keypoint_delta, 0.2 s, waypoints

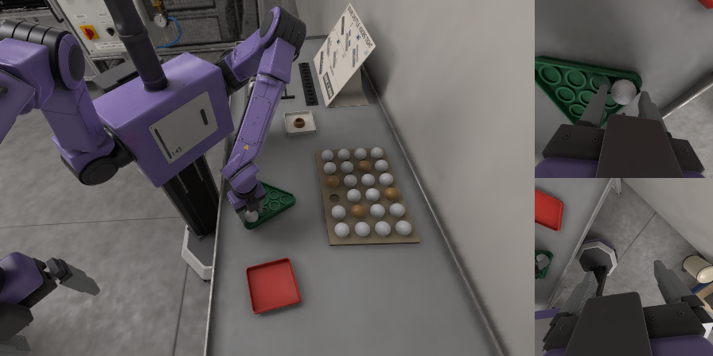R -340 399 66, 0 100 0, -67 0 -75, 94. L -98 692 391, 0 100 0, -85 0 -52, 52. Base. Camera 1623, -5 80 60, 100 7 0

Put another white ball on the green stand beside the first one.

R500500500 L531467502499500497498500499 B501500500
